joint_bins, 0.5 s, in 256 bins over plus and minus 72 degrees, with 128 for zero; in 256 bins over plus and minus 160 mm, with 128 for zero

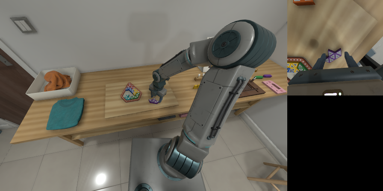R joints 30 26 46 127 -30 38 -101, 441 63 49, 0 0 -100, -66 -75 0, 62. Torso joints 427. Camera -1 151 652, 61 1 -79, 1 -100 0

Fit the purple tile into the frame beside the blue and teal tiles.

126 130 126 128 126 126 130 143 128
